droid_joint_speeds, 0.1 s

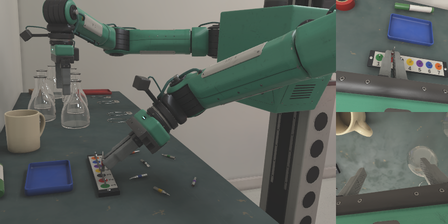R joints 87 30 -75 82 -95 102 -129, 673 -165 143, 0 0 -100, 0 -100 0, 110. L joints 100 48 -121 120 25 -57 96, 641 201 51, 78 -9 -62, -11 -99 0, 5. Torso joints 532. Camera 808 775 290, -44 -87 -22, -89 44 4

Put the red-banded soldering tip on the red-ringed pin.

[0.00, 0.00, 0.00, 0.00, 0.00, 0.00, 0.00, 0.00, -0.02, 0.00, 0.00, 0.00, -0.02, 0.00, 0.01, 1.00, 0.000]
